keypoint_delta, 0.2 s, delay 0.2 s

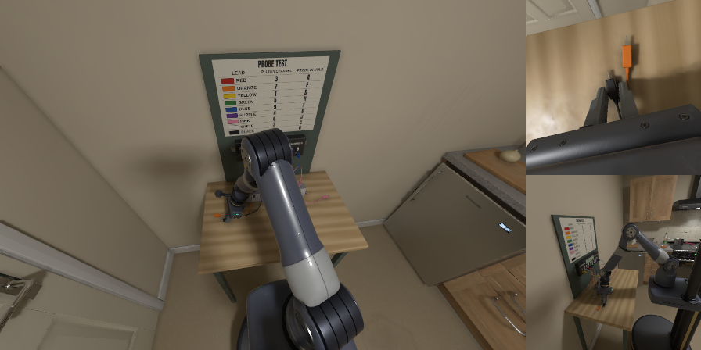R -167 732 443, -42 90 -11, -26 0 97, 19. Base. Head -8 45. Camera 1609, 0 71 71, 100 0 0

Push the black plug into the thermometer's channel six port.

R500503500495499518505499481 E500500
